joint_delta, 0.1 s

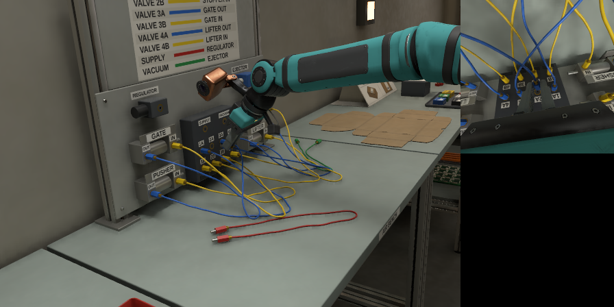R joints -21 10 91 14 44 -23, 823 330 132, 49 37 -79, -60 80 0, 14. Camera -236 702 472, 90 -31 -31, -35 -93 -7

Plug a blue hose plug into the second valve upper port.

R492505504470480549486
